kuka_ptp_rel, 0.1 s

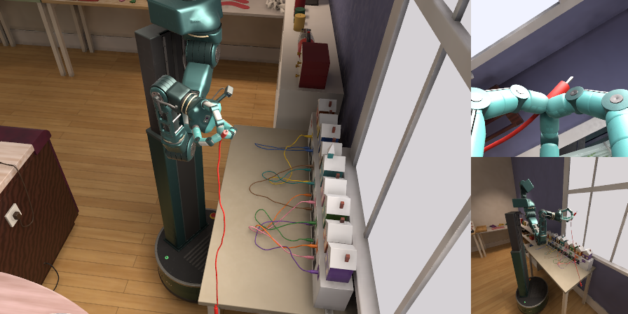R joints 64 48 125 74 -102 56, 471 -339 734, 92 -38 11, -38 -78 50, 1, tips 0 -10 137, 4 3 134, -9 5 137. Torso joints 826. Base. Camera 939 -867 1309, -47 57 -67, 77 64 2

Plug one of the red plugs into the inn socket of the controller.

PTP_REL {A1 -0.57, A2 -1.33, A3 0.93, A4 0.47, A5 0.04, A6 -0.45}
GRIP(0.0)
